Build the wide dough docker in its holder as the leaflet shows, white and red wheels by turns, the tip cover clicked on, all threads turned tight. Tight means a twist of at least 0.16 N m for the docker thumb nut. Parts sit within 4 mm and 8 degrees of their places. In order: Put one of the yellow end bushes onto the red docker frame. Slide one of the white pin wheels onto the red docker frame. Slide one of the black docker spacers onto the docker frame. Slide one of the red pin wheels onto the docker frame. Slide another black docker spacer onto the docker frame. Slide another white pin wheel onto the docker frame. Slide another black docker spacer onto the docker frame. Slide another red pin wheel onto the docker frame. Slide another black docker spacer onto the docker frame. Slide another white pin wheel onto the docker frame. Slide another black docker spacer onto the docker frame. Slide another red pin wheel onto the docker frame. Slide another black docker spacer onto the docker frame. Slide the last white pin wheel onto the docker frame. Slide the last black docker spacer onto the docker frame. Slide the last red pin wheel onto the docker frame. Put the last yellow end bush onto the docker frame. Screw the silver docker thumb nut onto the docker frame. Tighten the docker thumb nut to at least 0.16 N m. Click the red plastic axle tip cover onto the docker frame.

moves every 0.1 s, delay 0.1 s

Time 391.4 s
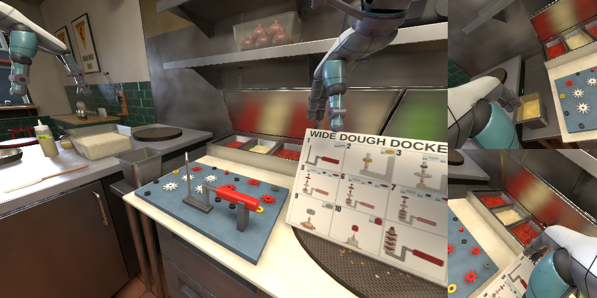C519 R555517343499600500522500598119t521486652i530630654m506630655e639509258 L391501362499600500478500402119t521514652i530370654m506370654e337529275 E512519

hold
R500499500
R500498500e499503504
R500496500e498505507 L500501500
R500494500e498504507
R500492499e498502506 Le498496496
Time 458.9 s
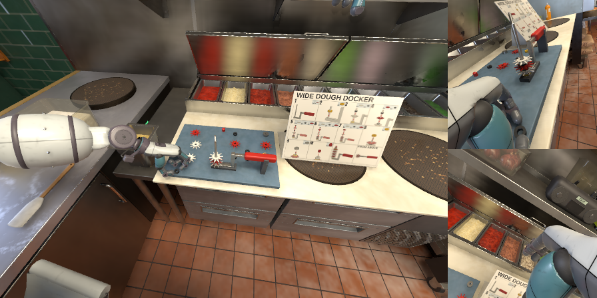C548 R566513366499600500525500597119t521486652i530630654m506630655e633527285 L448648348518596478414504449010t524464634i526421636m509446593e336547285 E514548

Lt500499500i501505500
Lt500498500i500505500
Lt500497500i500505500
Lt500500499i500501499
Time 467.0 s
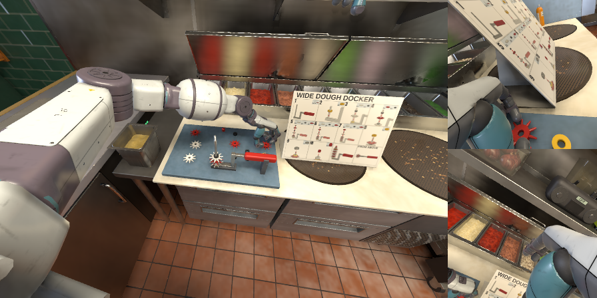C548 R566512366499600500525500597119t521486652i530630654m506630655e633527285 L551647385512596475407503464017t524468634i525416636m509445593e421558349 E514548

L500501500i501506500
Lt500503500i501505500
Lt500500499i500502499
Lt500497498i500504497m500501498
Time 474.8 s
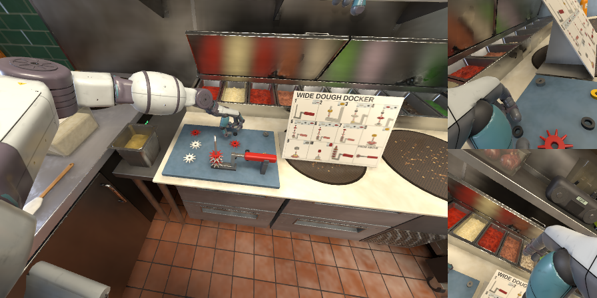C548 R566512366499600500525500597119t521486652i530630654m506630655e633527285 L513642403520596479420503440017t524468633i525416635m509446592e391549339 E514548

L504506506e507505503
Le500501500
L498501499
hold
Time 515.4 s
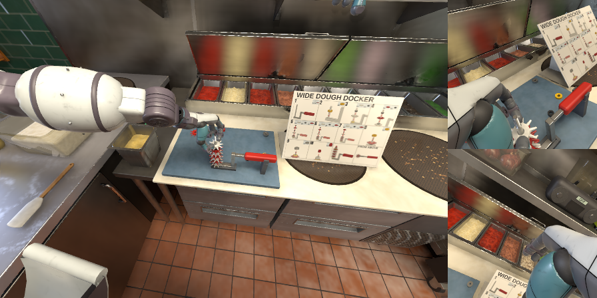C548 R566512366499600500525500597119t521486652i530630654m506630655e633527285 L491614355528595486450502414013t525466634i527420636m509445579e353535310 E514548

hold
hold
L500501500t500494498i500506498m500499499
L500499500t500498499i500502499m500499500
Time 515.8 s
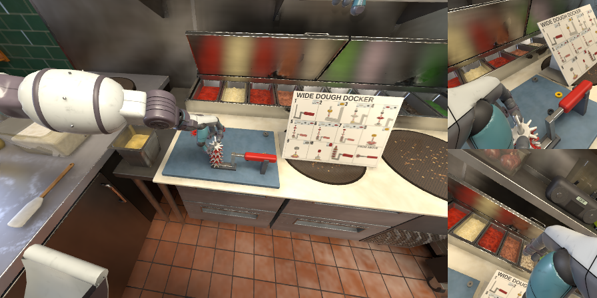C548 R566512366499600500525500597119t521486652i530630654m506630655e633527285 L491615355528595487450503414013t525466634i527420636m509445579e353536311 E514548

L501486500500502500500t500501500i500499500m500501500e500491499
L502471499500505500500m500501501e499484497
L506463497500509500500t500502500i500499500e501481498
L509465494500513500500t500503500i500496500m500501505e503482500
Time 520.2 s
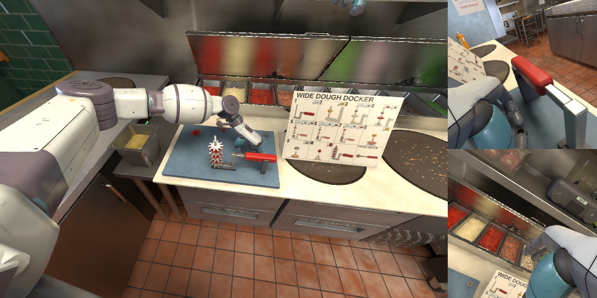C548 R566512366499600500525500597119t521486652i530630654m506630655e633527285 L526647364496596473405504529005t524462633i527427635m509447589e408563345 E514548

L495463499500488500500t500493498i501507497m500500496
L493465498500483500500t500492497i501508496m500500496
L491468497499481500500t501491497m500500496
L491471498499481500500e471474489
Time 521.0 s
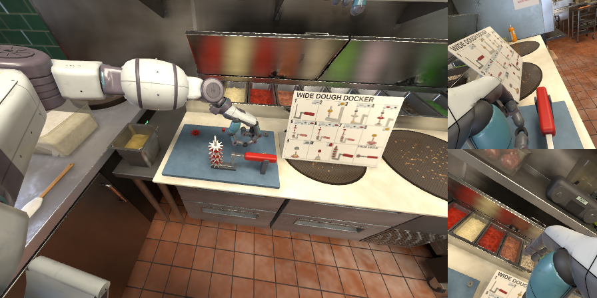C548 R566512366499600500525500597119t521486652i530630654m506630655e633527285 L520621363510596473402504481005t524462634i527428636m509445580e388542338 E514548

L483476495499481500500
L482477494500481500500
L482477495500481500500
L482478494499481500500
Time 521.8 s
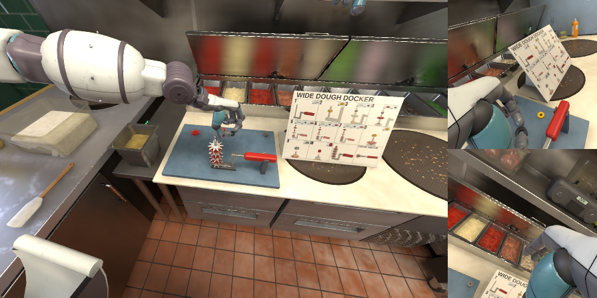C548 R566512366499600500525500597119t521486652i530630654m506630655e633527285 L505601358524595481428505430006t524462634i527428636m509445578e367522322 E514548

L474486492499482500500
L471492492500484500500
L474503493500489501500
L480511495500494501500e487508486
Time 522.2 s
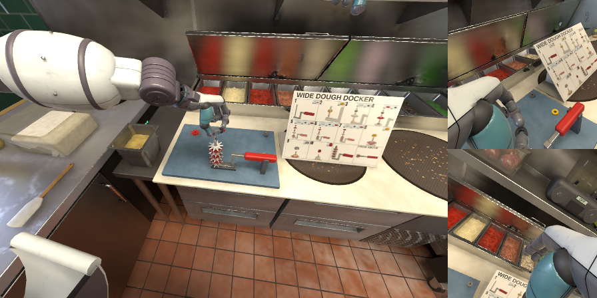C548 R566512366499600500525500597119t521486652i530630654m506630655e633527285 L494596356529595488448505415006t524462634i527428636m509445578e356524312 E514548

L490511498
hold
L501501500
hold
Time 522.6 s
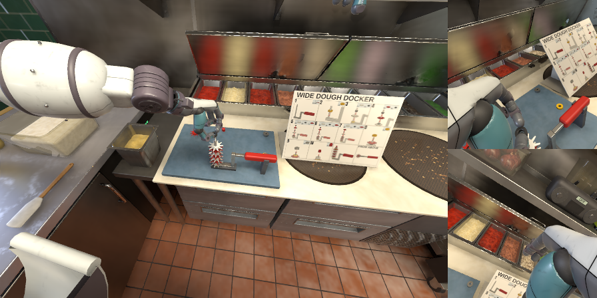C548 R566512366499600500525500597119t521486652i530630654m506630655e633527285 L491599355529595488451504413006t524462634i527428636m509445578e352526307 E514548

hold
hold
L500501501
L501503502
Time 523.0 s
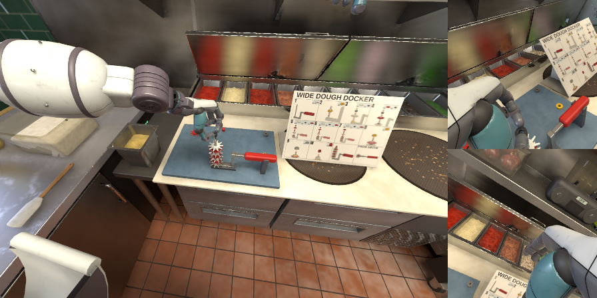C548 R566512366499600500525500597119t521486652i530630654m506630655e633527285 L491599355529595488451504413006t524462634i527428636m509445578e352526308 E514548

L501504503
L501506503
L501509502
L500513500
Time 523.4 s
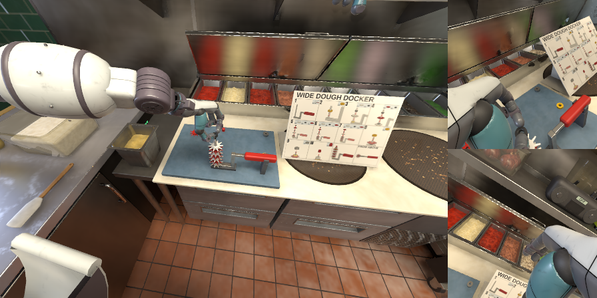C548 R566512366499600500525500597119t521486652i530630654m506630655e633527285 L491602356529595488450504413006t524462634i527428636m509445578e353527308 E514548

L499519499
L499523500
L500521500e502506504
L500516500e502503503
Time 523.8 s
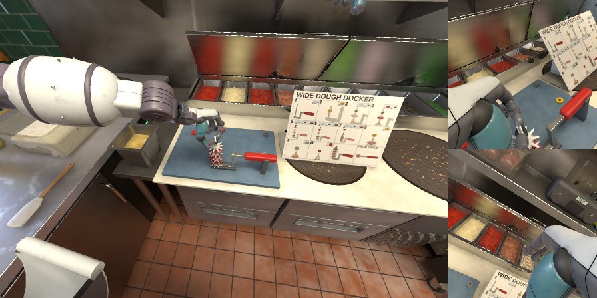C548 R566512366499600500525500597119t521486652i530630654m506630655e633527285 L491610355529595488450504413006t524462634i527428636m509445578e353530310 E514548

L500508500
hold
hold
L500501499t502493497i501506497
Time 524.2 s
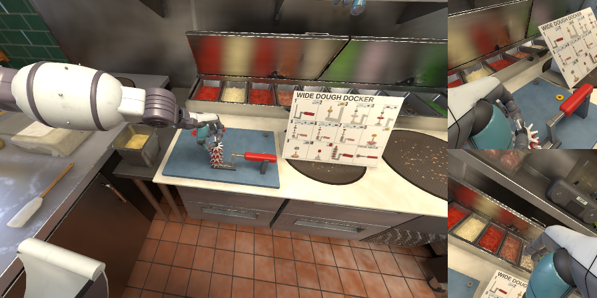C548 R566512366499600500525500597119t521486652i530630654m506630655e633527285 L491613356529595488450504413006t524462634i527428636m509445578e354531311 E514548

L499501502t500498499i500502499
L493500512t500501500i500499500
L486500524500502500500
L478504535500506500500t500502500i500498500
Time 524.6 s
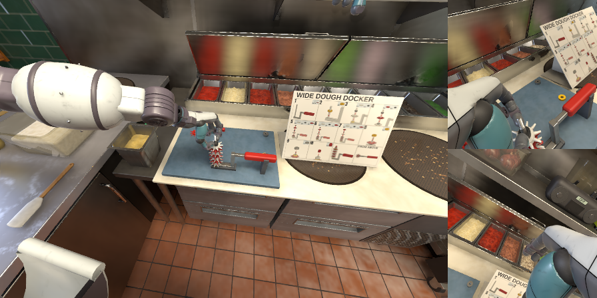C548 R566512366499600500525500597119t521486652i530630654m506630655e633527285 L489613359528595488450504413006t524462634i527427636m509445578e354531311 E514548

L474509543500510500500i500498500m500500501e497503497
L473512545500511500500t500504500i499493500m500501507
L475515544500511501500t500507501i498491500e503508505
L477517543501512501500t500508500i498489499m500500507e505515508
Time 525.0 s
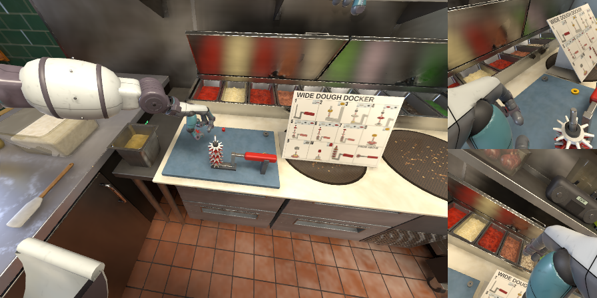C548 R566512366499600500525500597119t521486652i530630654m506630655e633527285 L479617376526595484439504421012t524466634i527422636m509446583e353531309 E514548

L478522540501513501500t500507500i499492499m500500507
L479529539501513501500t500502499m499500506
L482531540501513500500m499500504
L482536538501512501500m500500502
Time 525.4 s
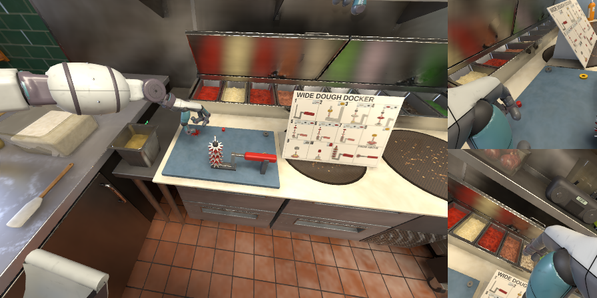C548 R566512366499600500525500597119t521486652i530630654m506630655e633527285 L469627393521596480425503434023t524472634i525412635m508446591e357539315 E514548

L483538536501511501500t500499500
L485533531501508501500
L489528522501504500500e516517512
L494517512
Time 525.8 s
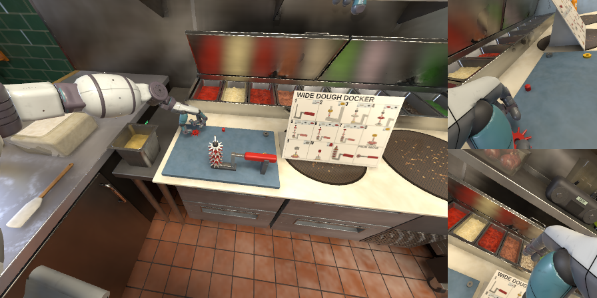C548 R566512366499600500525500597119t521486652i530630654m506630655e633527285 L463642407517596477416502446022t524471633i525412635m509446592e365551322 E514548

L498506504
L499502500
hold
hold
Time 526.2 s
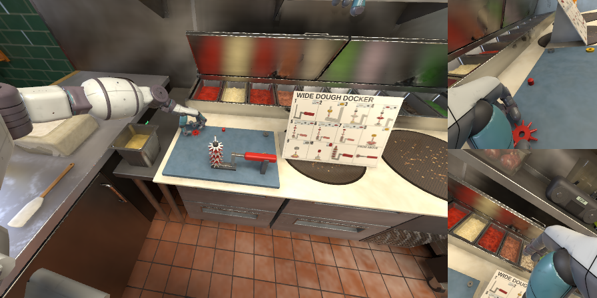C548 R566512366499600500525500597119t521486652i530630654m506630655e633527285 L462645410517596478416503446022t524471633i525412635m509446592e368554325 E514548

hold
L500504499t500498500i500502500
L500507499500501500500t500495500i500505500
L499506499
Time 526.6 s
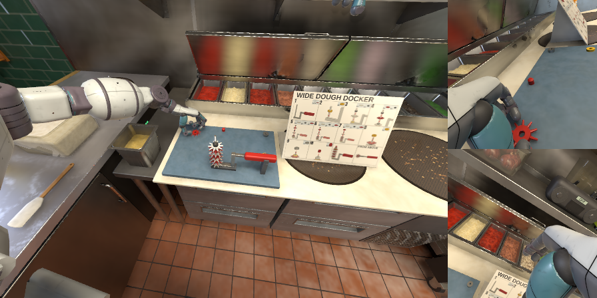C548 R566512366499600500525500597119t521486652i530630654m506630655e633527285 L462647409517596478416503446020t524470634i525413635m509446592e368554324 E514548

Li500505500
Lt500498500i501505500
Li501505500
Lt500497500i500501500
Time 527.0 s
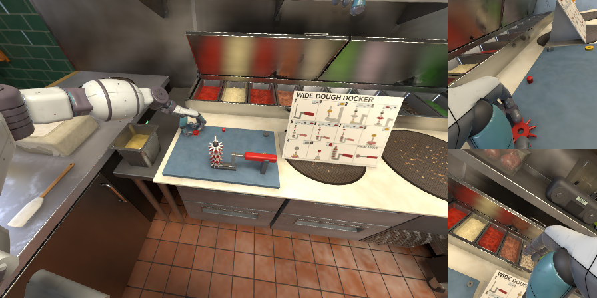C548 R566512366499600500525500597119t521486652i530630654m506630655e633527285 L461647409517596478416503447014t524467634i526419636m509446592e368555325 E514548

Lt500496500
Lt500495500
hold
Li500500499
L502500499t500496499
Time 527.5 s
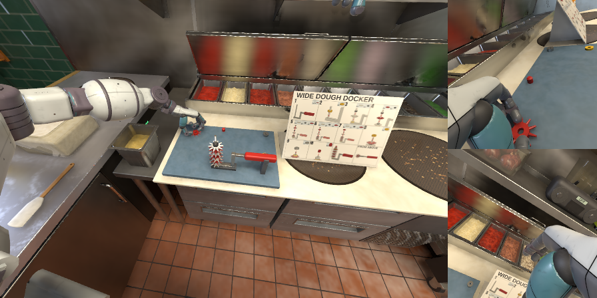C548 R566512366499600500525500597119t521486652i530630654m506630655e633527285 L461647409517596478416503447012t524465634i526418636m509446592e368555325 E514548

L505489494500499500500
L508476487500498500500t500502500
L511464479500496500500t500500499i501504499m500500499e484475488
L514459471499493500500t500496498i501506498m500500496e482470485
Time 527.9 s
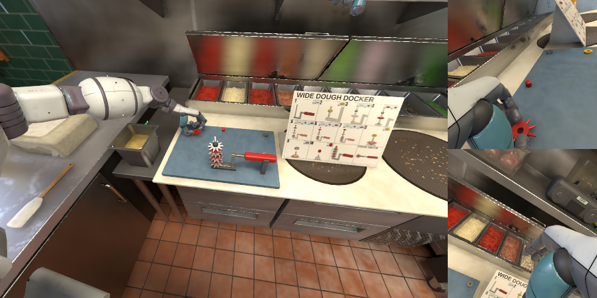C548 R566513366499600500525500597119t521486652i530630654m506630655e633527285 L463644407517596478416503446011t524463634i526417635m509446592e366552322 E514548

L517458467499491500500t500493497i501507498e481470483
L518459466499489500500t500501500i500500501m500500502e482472482
L515469472499491500500t500500502i500501502e487479486
L508483487t500500502i500503502e494489493
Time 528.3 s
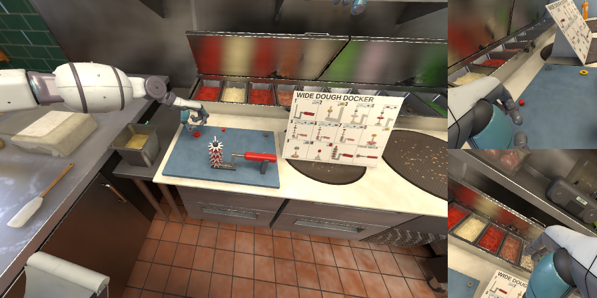C548 R566512366499600500525500597119t521486652i530630654m506630655e633527285 L470625394520596480424502435004t524459632i527424634m509446590e358539316 E514548

Lt500497500
Lt500495500i501505500
Lt500495500i501505500
Li501505500
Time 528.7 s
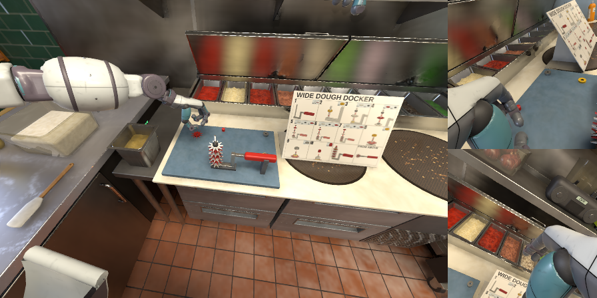C548 R566512366499600500525500597119t521486652i530630654m506630655e633527285 L472621390521596481427502432003t524459633i527426636m509446593e356536314 E514548

Lt499497500i500505500
L500499500t500501500i499497500
L498495505t500505500i499492500
L494492511t500508500i499489500
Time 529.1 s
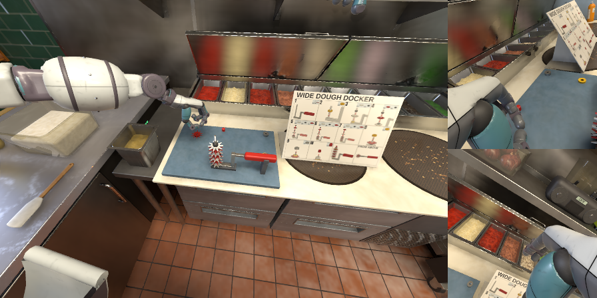C548 R566512366499600500525500597119t521486652i530630654m506630655e633527285 L472621390521596481427502432000t524455633i527432636m509446593e357536314 E514548

L490502518t500510501i499489500
L488520522t500511501i499489499
L487538523501499500500t500509499i499491499
L488547521t500505499i499495500e510518511
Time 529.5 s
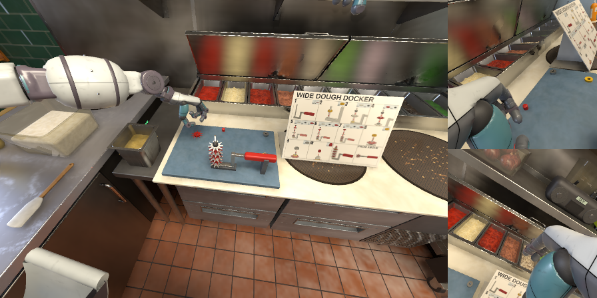C548 R566512366499600500525500597119t521486652i530630654m506630655e633527285 L468622397521596480427502432014t524466634i526417635m509446593e358539316 E514548

L491547514
L495539508
L498523503
hold
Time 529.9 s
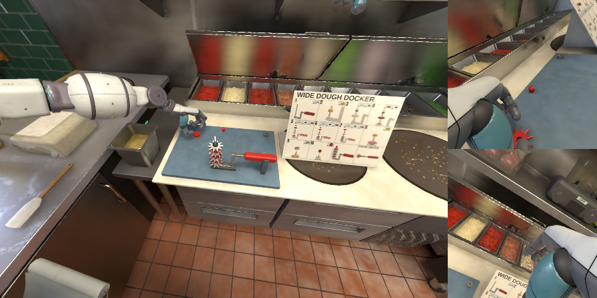C548 R566512366499600500525500597119t521486652i530630654m506630655e633527285 L465639402521596481427502432021t524471633i525412635m509446593e362546319 E514548

L500500500
hold
L500501500500500501500
L500501500
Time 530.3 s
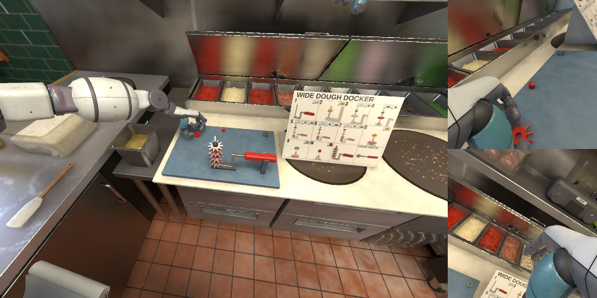C548 R566512366499600500525500597119t521486652i530630654m506630655e633527285 L464643403521596482427503432021t524471633i525412635m509446593e362548320 E514548

L500502501500501500500
L499505505500505500500
L499506507500507500500
hold
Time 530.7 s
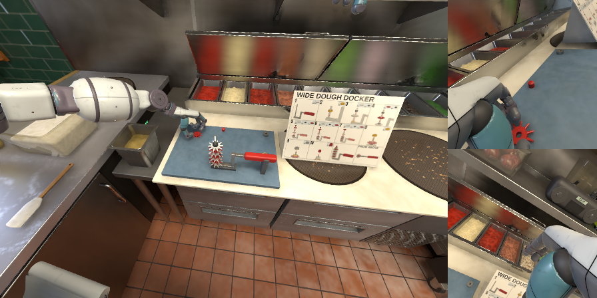C548 R566512366499600500525500597119t521486652i530630654m506630655e633527285 L464644404520596481425502434021t524471633i525412635m509446593e363549321 E514548

hold
hold
L500499500
L500501500t500497500i500503500
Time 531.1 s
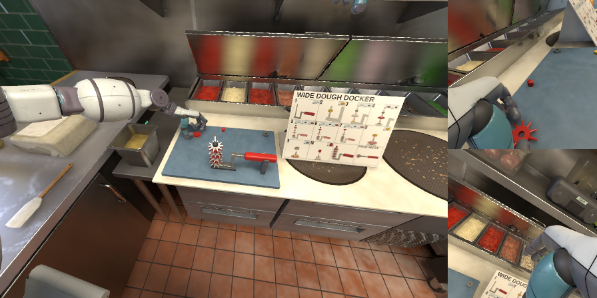C548 R566512366499600500525500597119t521486652i530630654m506630655e633527285 L464645405519596480423502437021t524471633i525412635m509446593e364550321 E514548

L500505501t500495500i501505500
L500508501i501505500
Li501505500
Li500505500
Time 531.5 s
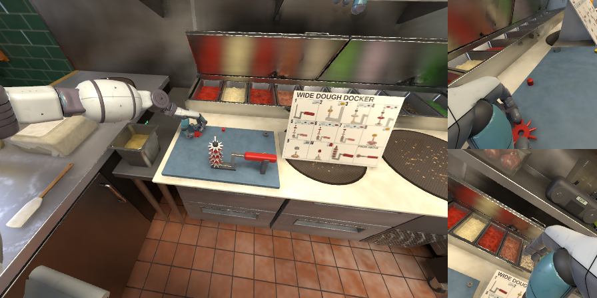C548 R566512366499600500525500597119t521486652i530630654m506630655e633527285 L464646405519596480423502437015t524467633i526417635m509446593e365551322 E514548

Lt500498500i500505500
Lt500497500i500501500
Lt500500499i500502499
Lt500498499i501505498m500500498
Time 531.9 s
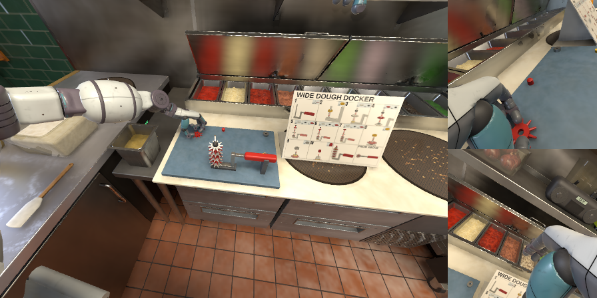C548 R566512366499600500525500597119t521486652i530630654m506630655e633527285 L464646405519596480423502437013t524466633i526420636m509446593e365551322 E514548

Lt500495498i501508497m500501496
Lt501493498
Lt501492497i502509496m500500496
L501497498m500500496
L504486493t500492497m500500496e496488497
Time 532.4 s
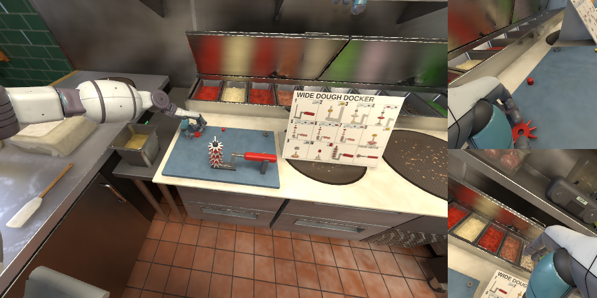C548 R566512366499600500525500597119t521486652i530630654m506630655e633527285 L464646405519596480423502437012t525466633i526420636m509446588e365551322 E514548

L508472486500498500500m500500496e491479493
L512462478500496500500e487474488
L515460471500494500500m500500496e486473486
L516458469500493499500e486472485
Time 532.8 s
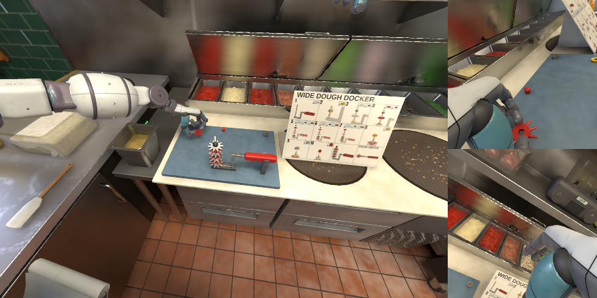C548 R566512366499600500525500597119t521486652i530630654m506630655e633527285 L467637400520596481425502434012t525466634i526421636m509446583e361545319 E514548

L516461467499492499500
L516462468498492500500m500499498
L516460470498492500500
L515459470499492499500
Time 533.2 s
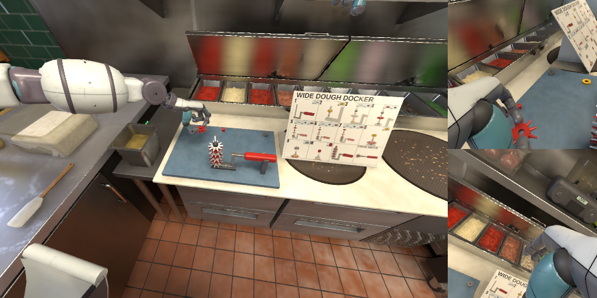C548 R566512366499600500525500597119t521486652i530630654m506630655e633527285 L474620387523596483433503426012t525466634i526421636m509446580e355534313 E514548

L516460469499492499500e492485488
L517462467499492499500
L519469463499492500500
L522481458499493500500
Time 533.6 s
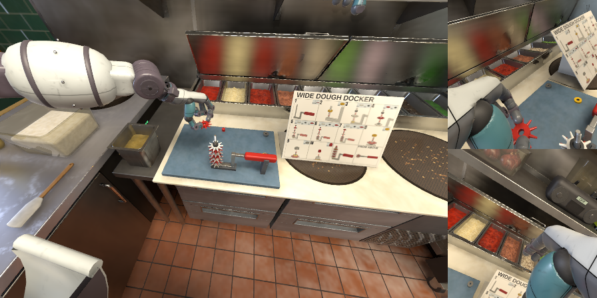C548 R566512366499600500525500597119t521486652i530630654m506630655e633527285 L480605375526596485441503419013t525466634i526421636m509445579e351528307 E514548

L522492459499494500500
L518500466e503498504
L512504477499499500500e505497505
L506504489
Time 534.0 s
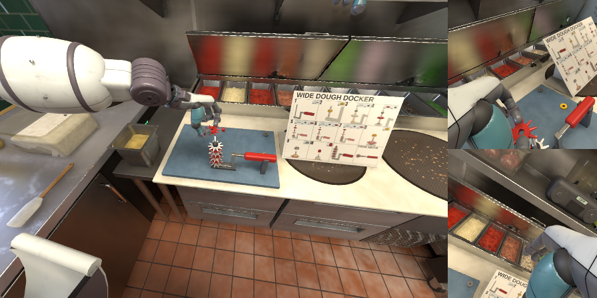C548 R566512366499600500525500597119t521486652i530630654m506630655e633527285 L489598357527595488450503413013t525466634i526421636m509445579e351527307 E514548

hold
hold
hold
L500502501
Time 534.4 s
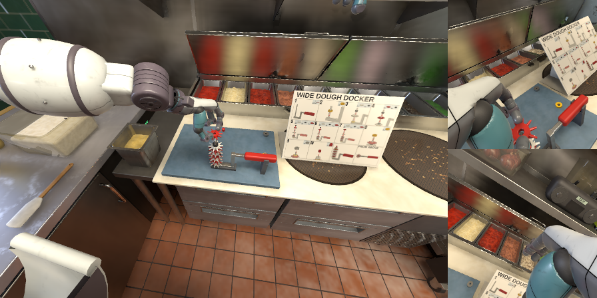C548 R566512366499600500525500597119t521486652i530630654m506630655e633527285 L490599354527595487450503413013t525466634i526421636m509445579e352526308 E514548

L501504503
L501506503
L501506503
L500509502
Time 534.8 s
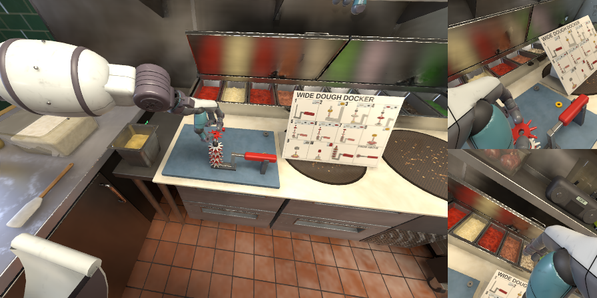C548 R566512366499600500525500597119t521486652i530630654m506630655e633527285 L491600355527595487450502414013t525466634i526421636m509445579e353527308 E514548

L500513500
L499517499
L500518500
L500516500
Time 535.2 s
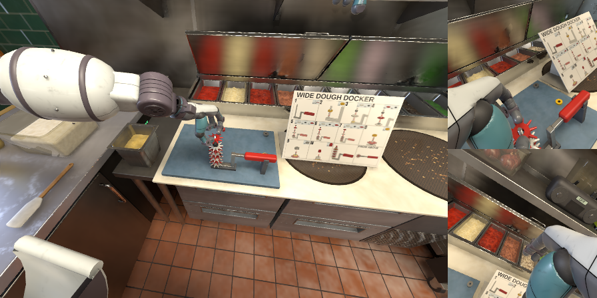C548 R566512366499600500525500597119t521486652i530630654m506630655e633527285 L491605355527595487450502414013t525466634i526421636m509445579e353529309 E514548

L500512500
L500506500
L500502500
hold
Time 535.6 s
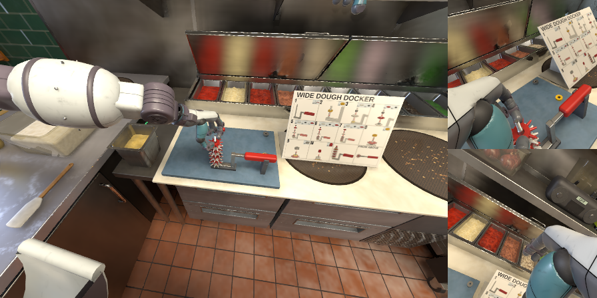C548 R566512366499600500525500597119t521486652i530630654m506630655e633527285 L491611355527595487450502414013t525466634i527421636m509445579e354531310 E514548

hold
Lt500494498i501507498m500499500
L501499500t500498499i500502499
L503490499t500501500i500499500m500501500e502492501
L508480498500502500500m500501500e505487503
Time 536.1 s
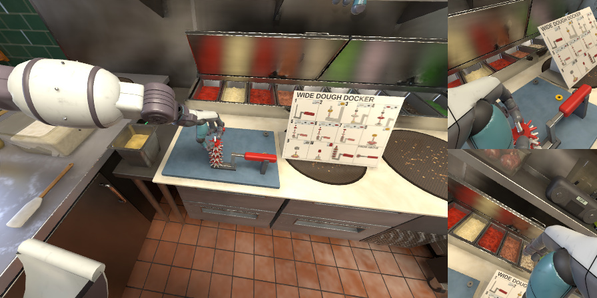C548 R566512366499600500525500597119t521486652i530630654m506630655e633527285 L491611355527595487450502413013t525466634i526421636m509444579e354531310 E514548

L519480497500504500500t500503500i500496500m500501503e512486511
L530489499500506500500t500505500i499493500m500500507e523488522
L540504507500510500500m500499509e535491533
L545518515501513500500t499502500m500500508e542494538
